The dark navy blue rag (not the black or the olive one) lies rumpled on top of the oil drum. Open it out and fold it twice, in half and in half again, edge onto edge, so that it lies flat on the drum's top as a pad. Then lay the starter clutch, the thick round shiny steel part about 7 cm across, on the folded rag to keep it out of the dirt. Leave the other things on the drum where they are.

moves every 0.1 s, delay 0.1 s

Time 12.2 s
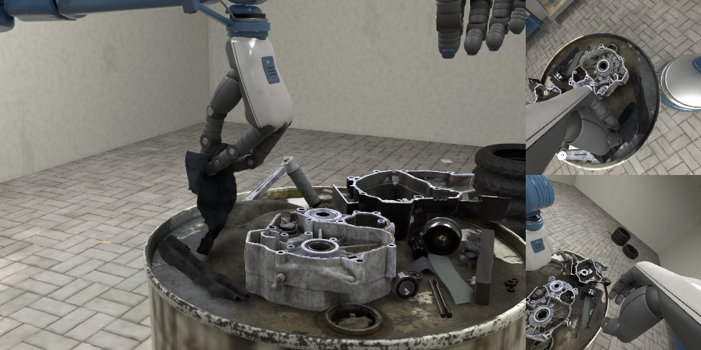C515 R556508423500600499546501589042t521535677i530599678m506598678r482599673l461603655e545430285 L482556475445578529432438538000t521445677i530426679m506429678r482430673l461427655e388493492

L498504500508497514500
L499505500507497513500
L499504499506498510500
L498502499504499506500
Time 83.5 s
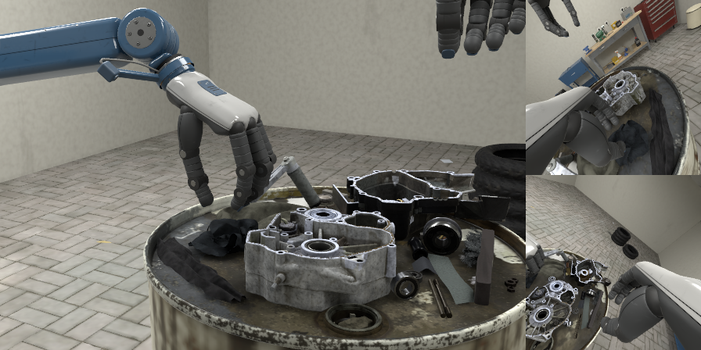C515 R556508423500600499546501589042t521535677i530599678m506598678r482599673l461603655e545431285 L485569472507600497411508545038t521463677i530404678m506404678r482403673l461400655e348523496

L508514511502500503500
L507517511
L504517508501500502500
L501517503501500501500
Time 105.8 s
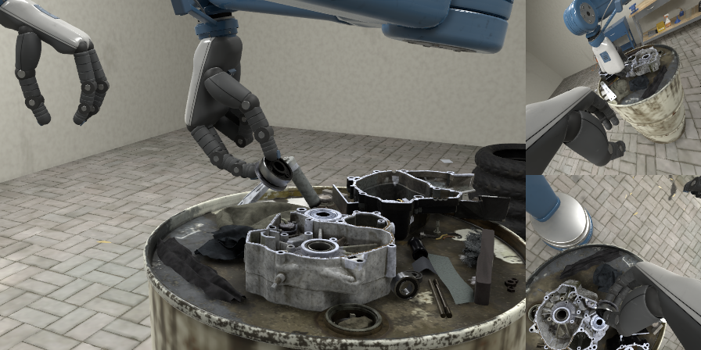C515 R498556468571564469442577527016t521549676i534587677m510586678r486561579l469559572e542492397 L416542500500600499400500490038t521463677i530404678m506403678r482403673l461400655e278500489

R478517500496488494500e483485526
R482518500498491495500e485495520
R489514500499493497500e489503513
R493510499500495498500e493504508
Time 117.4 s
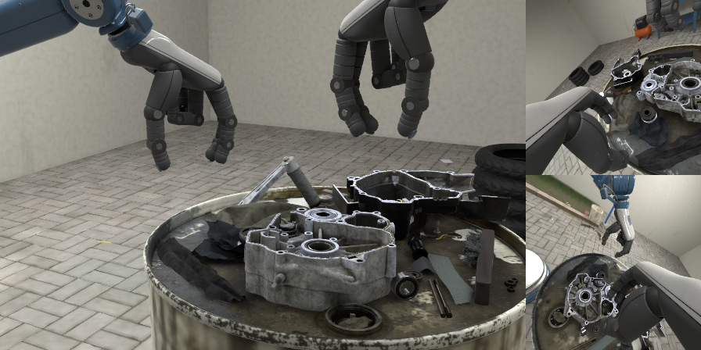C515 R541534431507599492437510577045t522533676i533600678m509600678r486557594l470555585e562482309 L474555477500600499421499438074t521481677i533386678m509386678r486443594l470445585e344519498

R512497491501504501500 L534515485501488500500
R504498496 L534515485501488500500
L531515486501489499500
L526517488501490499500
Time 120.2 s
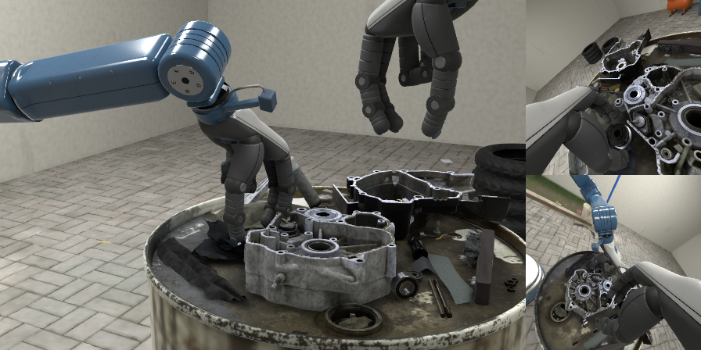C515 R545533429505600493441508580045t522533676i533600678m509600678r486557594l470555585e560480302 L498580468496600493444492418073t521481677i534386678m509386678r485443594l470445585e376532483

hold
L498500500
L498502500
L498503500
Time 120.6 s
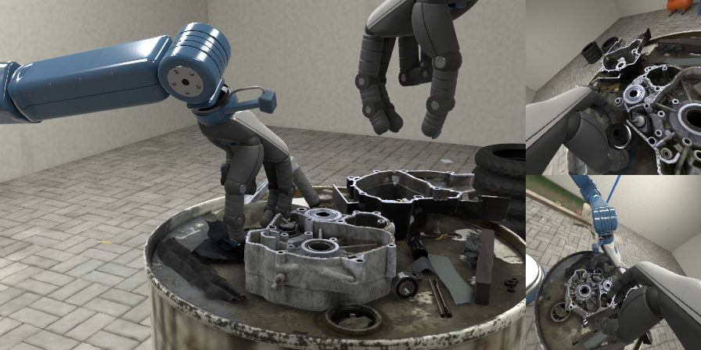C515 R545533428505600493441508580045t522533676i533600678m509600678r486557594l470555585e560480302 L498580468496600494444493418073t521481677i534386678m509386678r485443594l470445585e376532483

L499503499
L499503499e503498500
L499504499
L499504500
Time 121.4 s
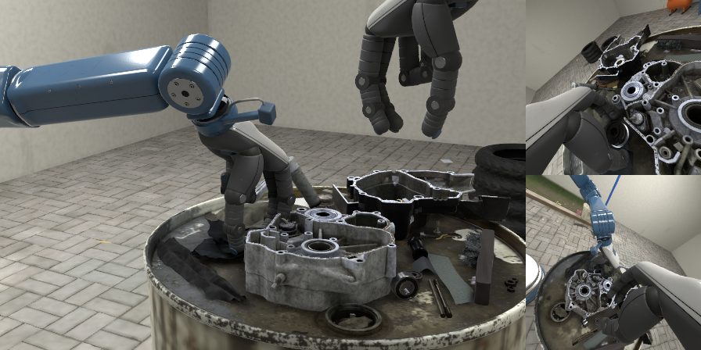C515 R545533428505600493441508580045t522533676i533600678m509600678r486557594l470555585e560480302 L498583468496600494444493418073t521481677i534386678m509386678r485443594l470445585e375533483

hold
Lt500497500i500504500m500503500
Lt500495500i500505500m500505500
Li500505500
Lt500496500i500506500m500505500
Lt500496500i500506500m500505500
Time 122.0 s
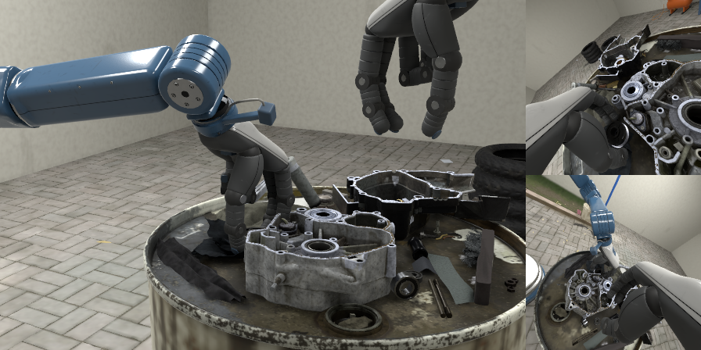C515 R545533428505600493441508580045t522533676i533600678m509600678r486557594l470555585e560480302 L498583468496600494444493418065t521477677i533392678m509390678r485443594l470445585e375533483

Lt500496500i500506500m500505500
Lt500496500i500506500m500505500
Lt500496500i500506500m500505500
Lt500496500i500506500m500505500
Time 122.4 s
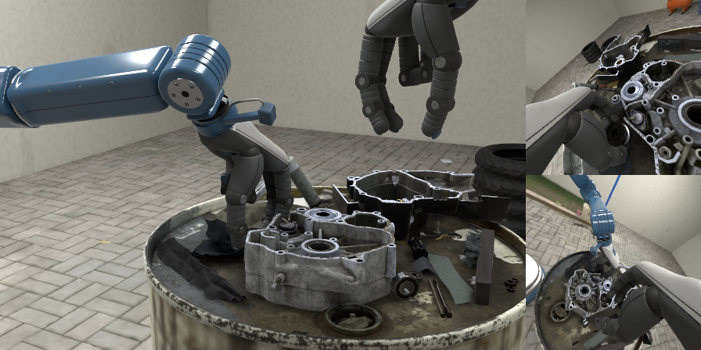C515 R545533428505600493441508580045t522533676i533600678m509600678r486557594l470555585e560480302 L498583468496600494444493418054t522473677i533400678m509394678r485443594l470445585e375533483

Lt500495500i500506500m500506500
Lt500499500i500501500m500506500
Lm500507499
Lt500497499i500504499m500502499
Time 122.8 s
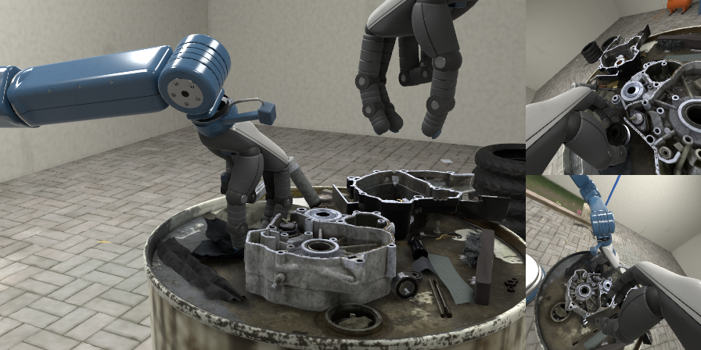C515 R545533428505600493441508580045t522533676i533600678m509600678r486557594l470555585e560480302 L498583468496600494444493418052t521473677i534403679m509397679r485443594l470445585e375533483

Lt500489498i499507498m500505498r500500498l500499499
Lt501482497i499510498m500508497r500500496l501499496
Lt501477496i499512497m500510497r500500496
Lr500500496l501499496
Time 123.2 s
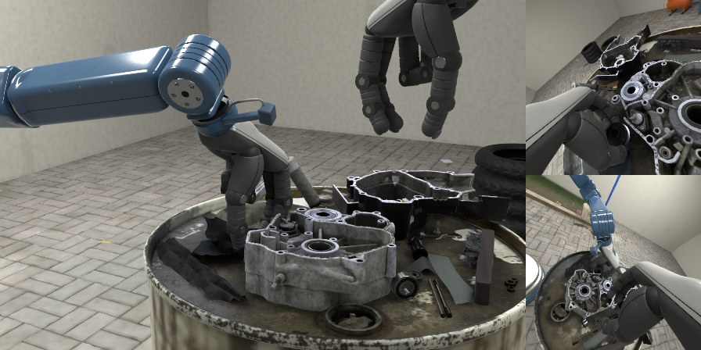C515 R545533428505600493441508580045t522533676i533600678m509600678r486557594l470555585e560480302 L498583468496600494444493418049t521472677i534404678m509399678r486443591l470444582e375533483

Lr500500496l501499496
Lm500509497r500499496
Lr500499496l500499497
Lr500499496l500499497
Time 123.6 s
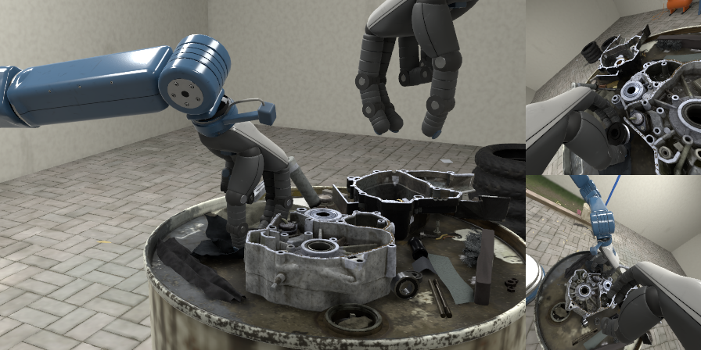C515 R545533428505600493441508580045t522533676i533600678m509600678r486557594l470555585e560480302 L498583468496600494444493418048t521471677i535404678m509399678r486443586l470443577e375533483

Lr500499496l500499497
Lr500499497l500499497
Lr500499497
Lr500498498l500499498
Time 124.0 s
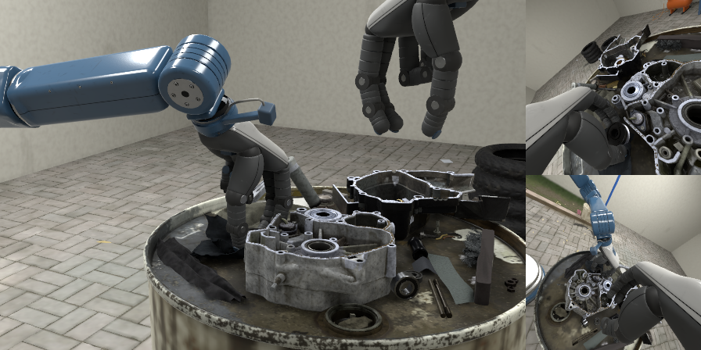C515 R545533428505600493441508580045t522533676i533600678m509600678r486557594l470555585e560480302 L498583468496600494444493418048t521471677i535404678m509399678r486442581l469441574e375533483

hold
Lr499498499
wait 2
L499498499
L499496499
L499493499
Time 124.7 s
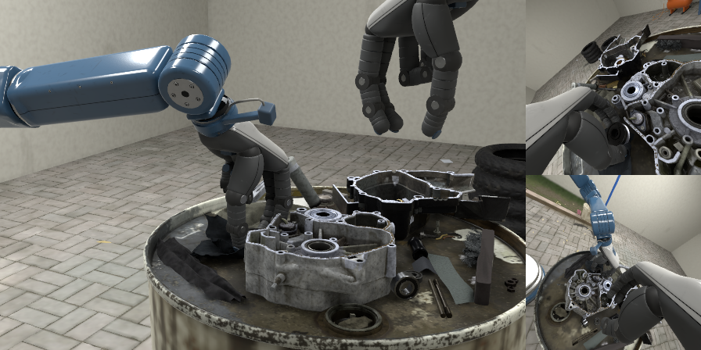C515 R545533428505600493441508580045t522533676i533600678m509600678r486557594l470555585e560480302 L498583468496600494444493418048t521471677i535404678m509400678r486439579l469441572e376533483

L499490500
L498487500m500508498
L498486500t503479496i498513497m500506499
L497485500501500499500
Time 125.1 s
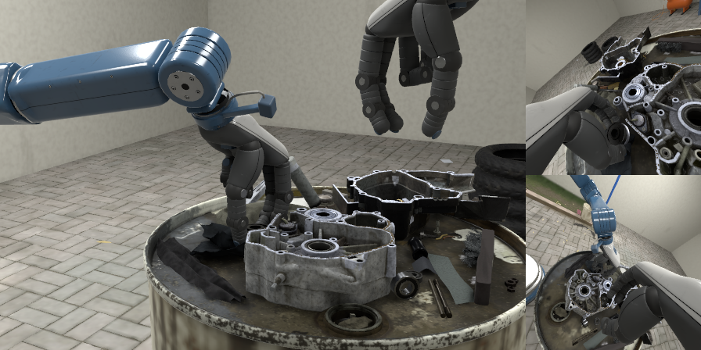C515 R545533429505600493441508580045t522533676i533600678m509600678r486557594l470555585e560480302 L498580468496600494444493418045t520470677i535404678m509403676r486439579l469441572e376532483

L497485500
L497488500501500500500i497514497m499507498
L498492500
hold
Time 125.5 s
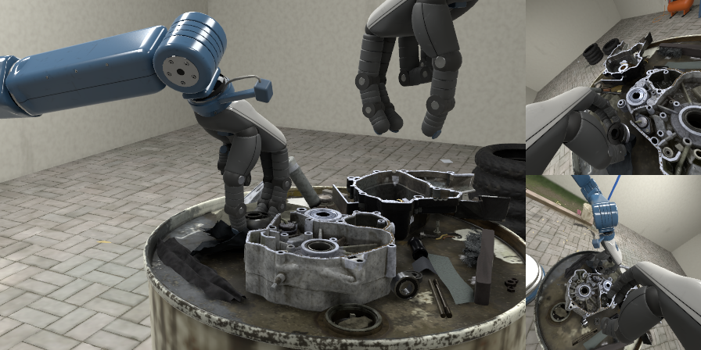C515 R545533428505600493441508580045t522533676i533600678m509600678r486557594l470555585e560480302 L497575468497600495444494418045t520470677i535404679m509403677r486439579l469441572e376530484

L499497500
hold
hold
hold
hold
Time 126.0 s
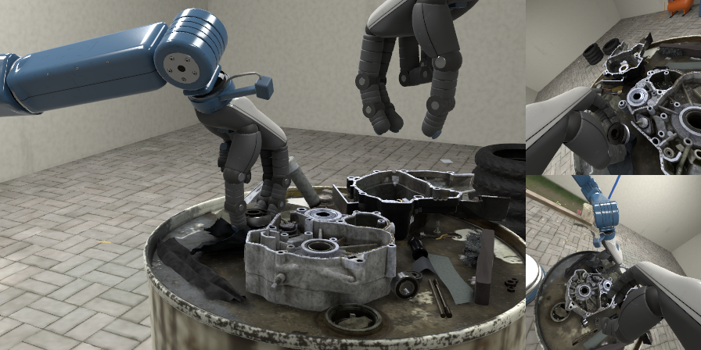C515 R545533428505600493441508580045t522533676i533600678m509600678r486557594l470555585e560480302 L497575468497600495444494418045t520470677i534404679m508404677r486439579l469441572e376530484

hold
L499500499
L499502499
L500506499
L500509499499500500500
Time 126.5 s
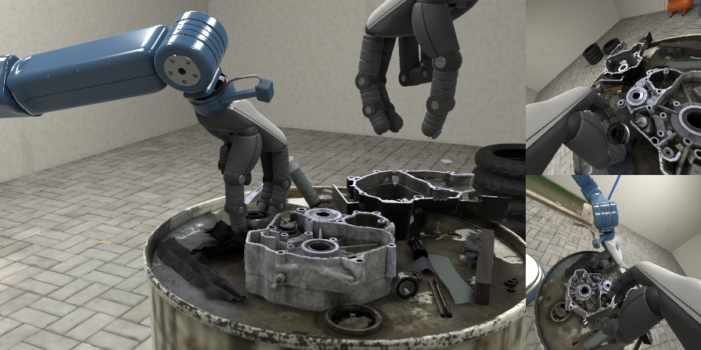C515 R545533428505600493441508580045t522533676i533600678m509600678r486557594l470555585e560480302 L498576468497600495444494418045t520470677i534404679m508404677r486439579l469441572e376530484

L500510499
L500509500e502502498
L499508500e502501499
L499507499e501502498
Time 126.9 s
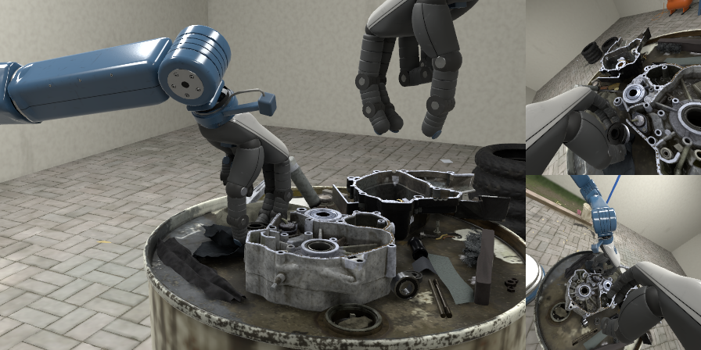C515 R545533428505600493441508580045t522533676i533600678m509600678r486557594l470555585e560480302 L498581468496600494444493418045t520470677i534404679m508404677r486439579l469441572e376532483

L498505499
L498502499
hold
hold
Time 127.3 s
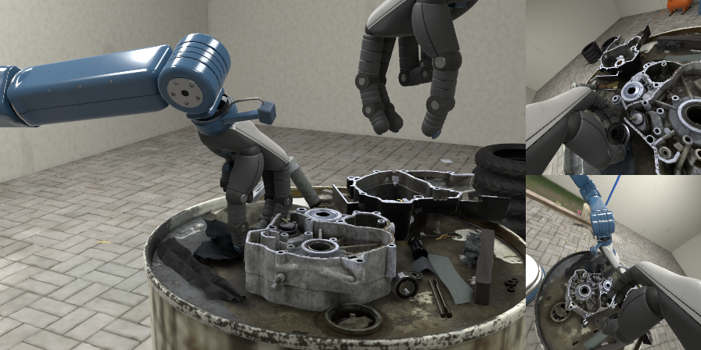C515 R545533428505600493441508580045t522533676i533600678m509600678r486557594l470555585e560480302 L498583468497600494444493418045t520470677i534404679m508404677r486439579l469441572e375533483

L499500500
hold
hold
L499498500
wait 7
Lt502478495
L498499499t502483497i499510498m500503499r500500502l501501502
L498500499t501495499i499498499m501495500r500502506l501502505
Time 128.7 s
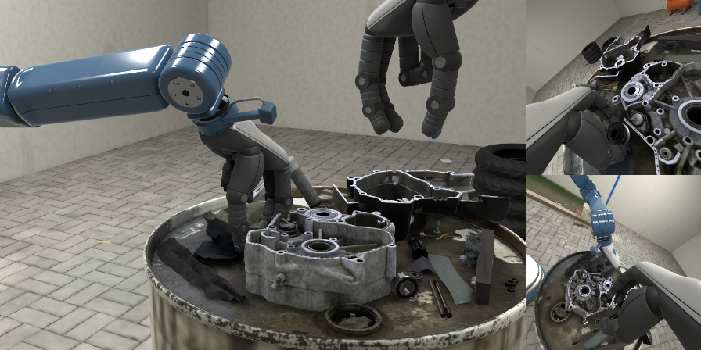C515 R545533428505600493441508580045t522533676i533600678m509600678r486557594l470555585e560480302 L498583468497600494444493418045t520470677i534404679m508404677r486439579l469441572e376533483

L498500499t501504500i499489499m501489501r500503511l501503510
Lt501507500i499488499m500488501r500502507l501502506
Lt501508500i500490499m500489501
Lt500504500i500497500m500491501r500500503l500500502
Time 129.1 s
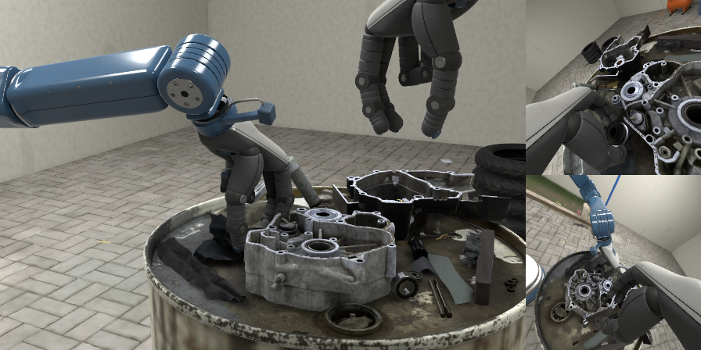C515 R545533428505600493441508580045t522533676i533600678m509600678r486557594l470555585e560480302 L498583468497600494444493418062t521476677i533391678m509393677r486442589l469444581e375533482

hold
Lr500500503l500500503
Lr500500502l501500502
Lm500497501
L498500499l501501501
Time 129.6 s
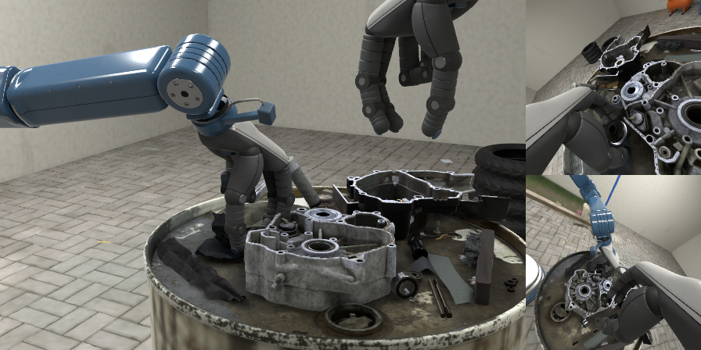C515 R545533428505600493441508580045t522533676i533600678m509600678r486557594l470555585e560480302 L498583468497600494444493418065t521477677i533391678m509390677r486442593l470444584e375533482

hold
L498500499m500498502
hold
hold
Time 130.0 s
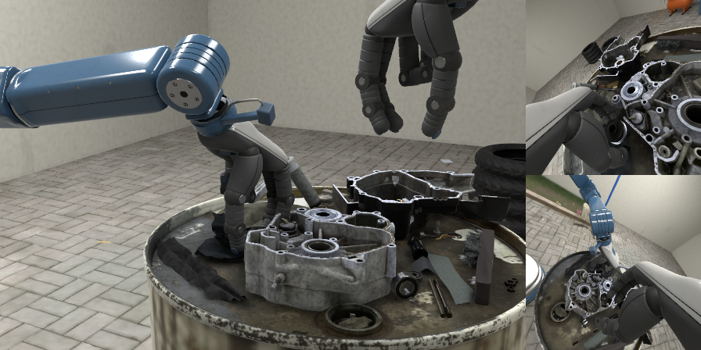C515 R545533428505600493441508580045t522533676i533600678m509600678r486557594l470555585e560480302 L498583468497600494444493418065t521477677i533391678m509389678r486443594l470445585e375533482

L499500499
L499499499m500499500
L499497499
L499493499
L499488500
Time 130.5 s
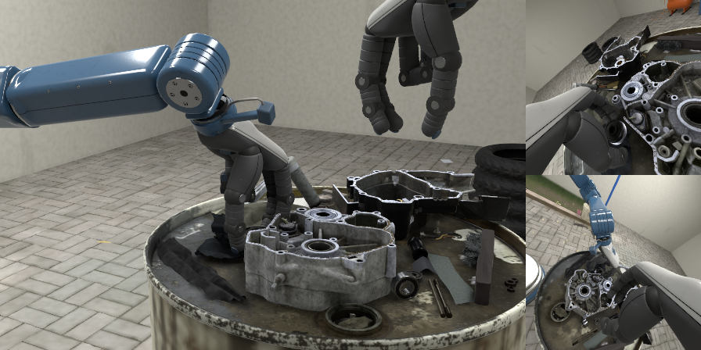C515 R545533428505600493441508580045t522533676i533600678m509600678r486557594l470555585e560480302 L498583468497600494444493418065t521477677i533391678m509389678r486443594l470445585e376533482

L498485500m501500500
L498486499m500502500
L498490499
L499494500m500501499
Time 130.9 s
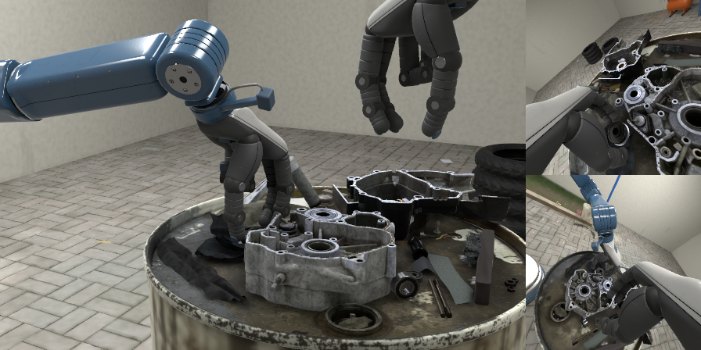C515 R545533428505600493441508580045t522533676i533600678m509600678r486557594l470555585e560480302 L498577468497600494444493418065t521477677i533391678m509390678r486443594l470445585e376531483

hold
hold
hold
L499499500500501500500t500496500i500504500m500504500
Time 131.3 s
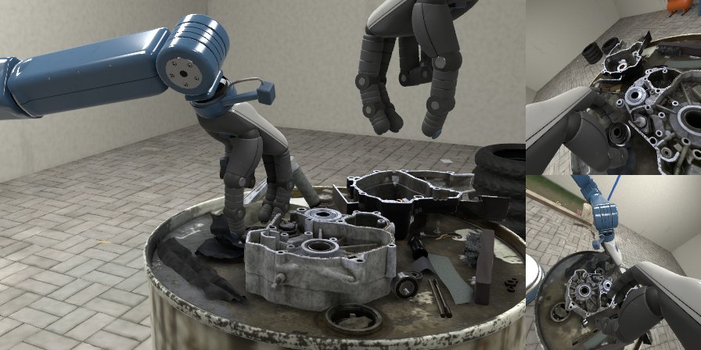C515 R545533428505600493441508580045t522533676i533600678m509600678r486557594l470555585e560480302 L498577468497600494444493418065t521477677i533391678m509390678r486443594l470445585e376531483

L500500502t500495500i500505500
L500501504500502500500t500495500i500505500m500504500
L500501505500503500500i500501500m500501500
L499500505500503500500t500492499i500503500m500504500r500500497l500499497
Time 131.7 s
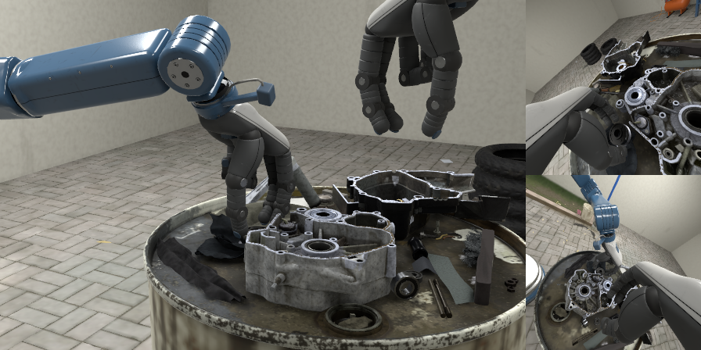C515 R545533428505600493441508580045t522533676i533600678m509600678r486557594l470555585e560480302 L498578469496600494441493419055t521472677i533396678m509395677r486443594l470445585e376530484

L499500503500502500500t500501500i501500500m500499500r500501500l500499500
Lt500495499i500504499m500503499r500500499l500500499
Lt500503500i500499500m500500501r500500502l500500501
hold
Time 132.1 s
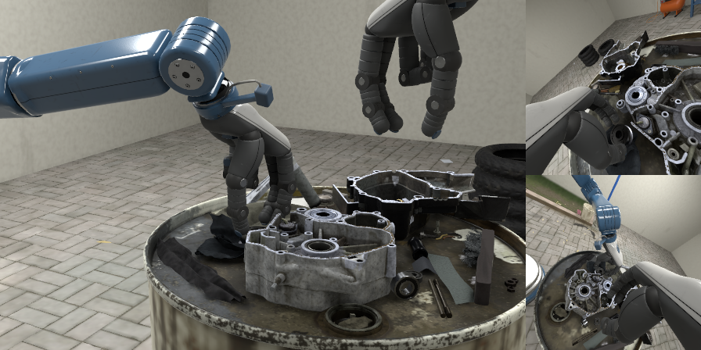C515 R545533429505600493441508580045t522533676i533600678m509600678r486557594l470555585e560480302 L498578470495600494440492421049t521468676i534398677m509397677r486443593l470444584e375530484

Lm500499501
L499499500
L499500500
L499501499
L499503499
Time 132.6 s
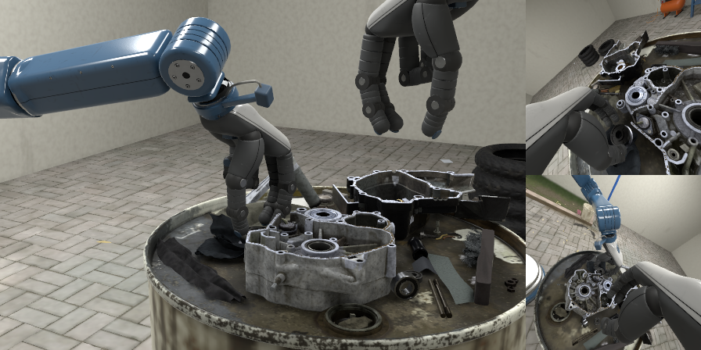C515 R545533428505600493441508580045t522533676i533600678m509600678r486557594l470555585e560480302 L499578470496600494440492421053t521471676i534396678m509396678r486443594l469444584e375530484

L499505499
L498506500
L498506499
L499504500e500500500
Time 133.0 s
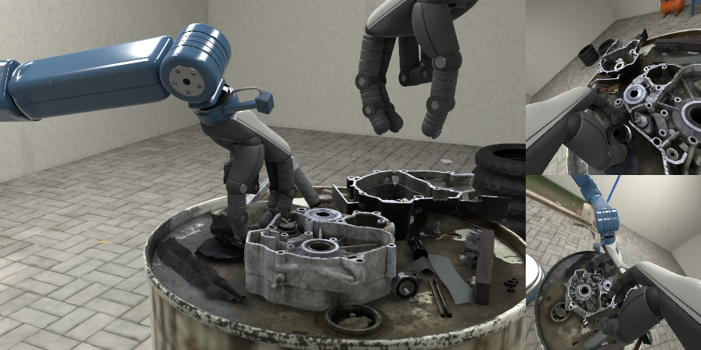C515 R545533428505600493441508580045t522533676i533600678m509600678r486557594l470555585e560480302 L499580470495600494440492421053t521471676i534396678m509396678r486443594l469444584e375531484

L499503499
L499500500
hold
hold
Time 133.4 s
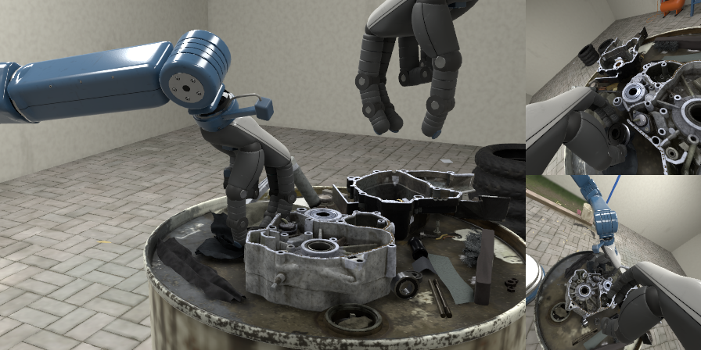C515 R545533428505600493441508580045t522533676i533600678m509600678r486557594l470555585e560480302 L499582470496600494440492421053t521471676i534396678m509396678r486443594l469444584e375532484

hold
Lm500501500
Lt500496500i500504500m500505499
Lt500495500i500505500m500506499
Lt500501500i500505500m500505500
Lt500500501i500501500m499500500
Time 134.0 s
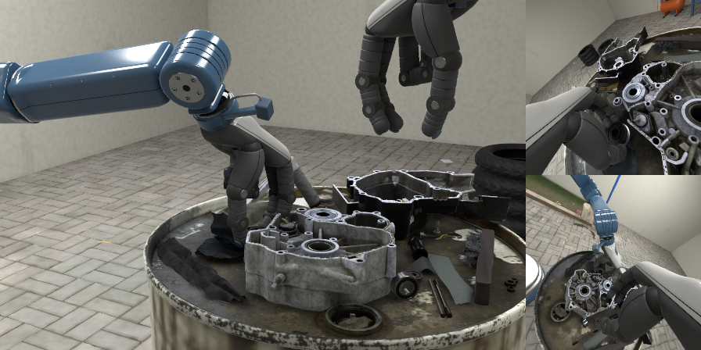C515 R545533428505600493441508580045t522533676i533600678m509600678r486557594l470555585e560480302 L499582470496600494440493421048t521469677i534400678m509400678r486443594l469444584e375532484

Lt500492499i499503499m500503499r500500498l501500499
Lt501484498i499506499m500506498r500500496l501499496
Lt501480496i499509498m500509498r500500496
Lr500500496l501499496
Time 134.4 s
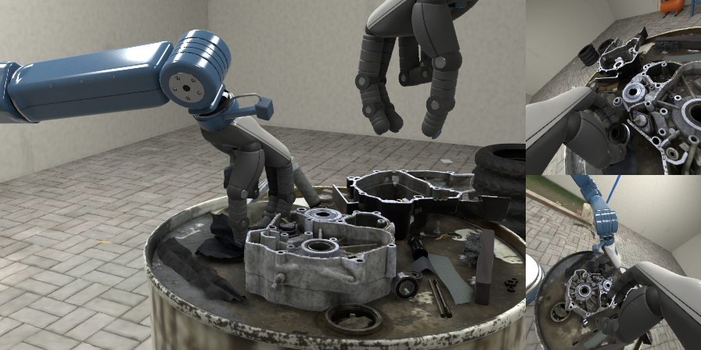C515 R545533428505600493441508580045t522533676i533600678m509600678r486557594l470555585e560480302 L499582470496600494440493421046t521469677i533401678m509401678r486443592l470444583e375532484

Li499509498r500500496l501499497
Lt501481496r500499496l500499497
Lm500509497r500499496l500499497
hold
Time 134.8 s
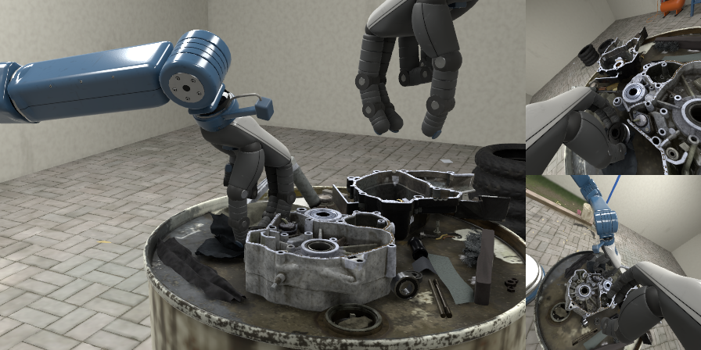C515 R545533428505600493441508580045t522533676i533600678m509600678r486557594l470555585e560480302 L499582470496600494440493421045t521468677i534401678m509401678r486443587l470442578e375532484

Li499510498r500499496l500499497
hold
Lr500499497l500499497
Lr499498498
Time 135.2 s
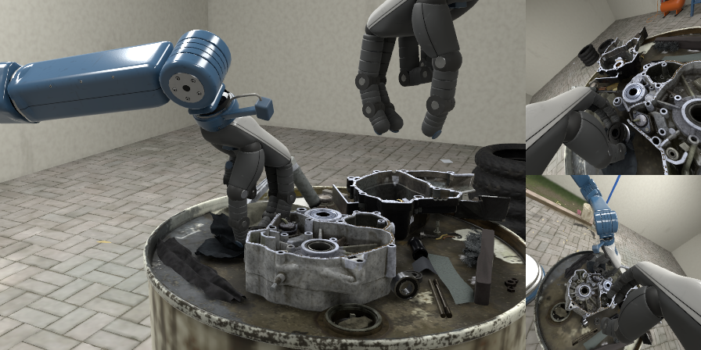C515 R545533428505600493441508580045t522533676i533600678m509600678r486557594l470555585e560480302 L499582470496600494440493421045t521468677i534401678m509402678r486441582l469441574e375532484

hold
hold
L498496500r500499499
L498493500
L499490500
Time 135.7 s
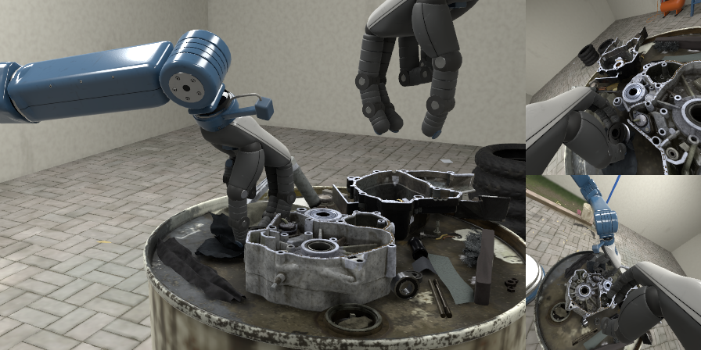C515 R545533428505600493441508580045t522533676i533600678m509600678r486557594l470555585e560480302 L499582470496600494440492421045t521468677i534401678m509402678r486440580l469440572e375531484

L499487499
L499486499
L499488499
L499491500
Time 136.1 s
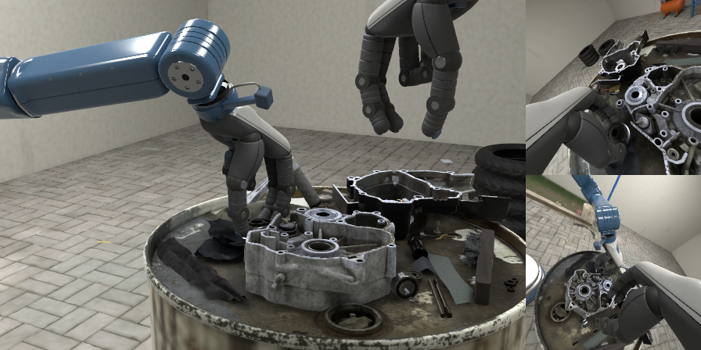C515 R545533429505600493441508580045t522533676i533600678m509600678r486557594l470555585e560480302 L499578470496600494440493421045t521468677i534401678m509402678r486439580l469440572e375530484

L499494500
hold
hold
L498498499
L497496499500500499500
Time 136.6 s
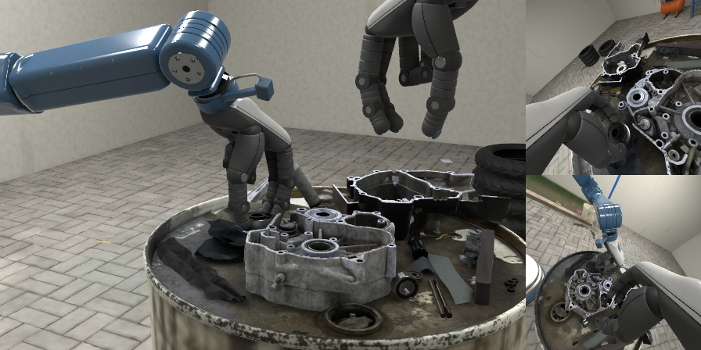C515 R545533428505600493441508580045t522533676i533600678m509600678r486557594l470555585e560480302 L499576470496600494440493421045t521468677i534401678m509402678r486439580l469440572e376529485

L495493499501500499500
L492491500502500498500
L489490501502501498500
L484492502502500498500e487497507
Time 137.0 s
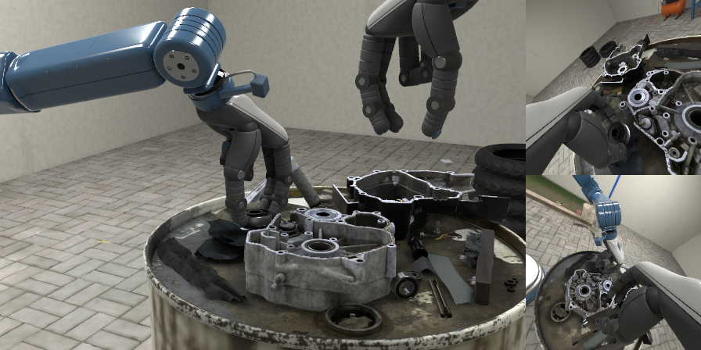C515 R545533428504600493441508580045t522533676i533600678m509600678r486557594l470555585e560480302 L497574470497600495440495420045t521468677i534401678m509402678r486439580l469440572e374529485

L481495502502500498500
L482500501502500499500
L485504501
L489507501501500500500
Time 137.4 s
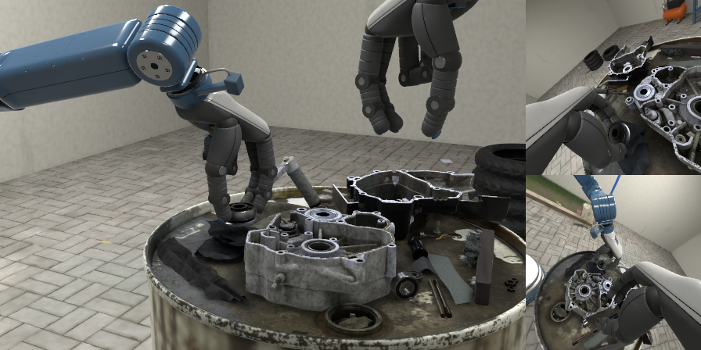C515 R545533429505600493441508580045t522533676i533600678m509600678r486557594l470555585e560480302 L490573471500600499439499421045t521468677i534401678m509402678r486439580l469440572e366530488

R499499499 L493508501
L496507499
L497504499
hold
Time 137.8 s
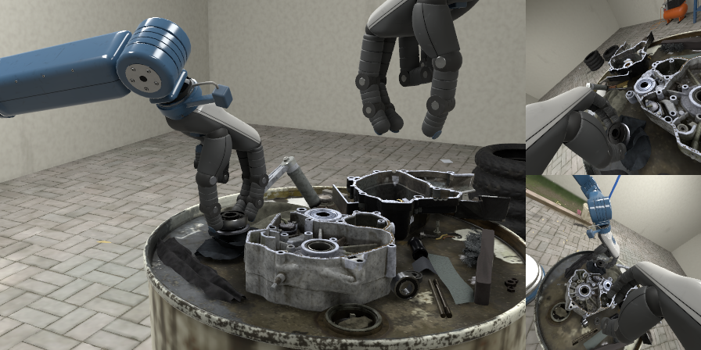C515 R545533428505600493441508580045t522533676i533600678m509600678r486557594l470555585e560480302 L488577472500600499439500421045t521468677i534401678m509402678r486439580l469440572e364531488

L498499500
hold
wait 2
L499500499
L499501499
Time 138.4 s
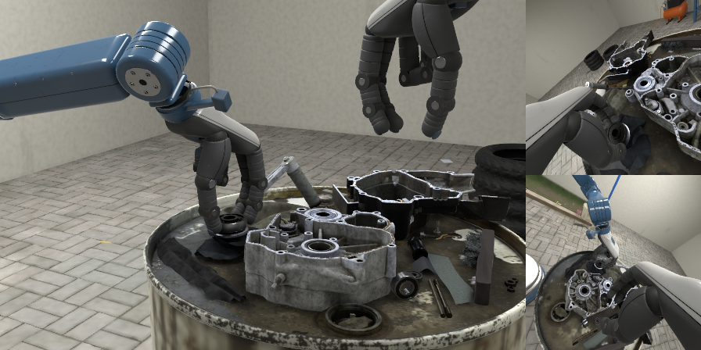C515 R545533428505600493441508580045t522533676i533600678m509600678r486557594l470555585e560480302 L488577472500600499439500421045t521468677i534401678m509402678r486439580l469440572e364532488

L498503499
L498503500
L498504500
L499503500
